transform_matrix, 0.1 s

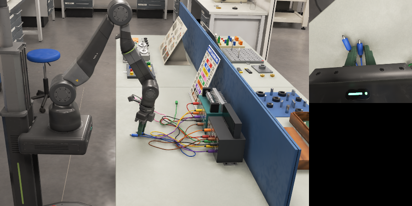R 417 9 878, -17 7 -98, 41 91 0, 19. Base. Camera 420 -1662 1786, 3 91 -41, 100 -2 3
matrix: -0.897 0.408 -0.171 0.417 0.402 0.913 0.072 0.009 0.185 -0.005 -0.983 0.878; gripper: 0.019
base: 0.000 0.000 0.000

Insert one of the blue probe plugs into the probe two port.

matrix: -0.897 0.408 -0.169 0.416 0.402 0.913 0.072 0.009 0.184 -0.003 -0.983 0.876
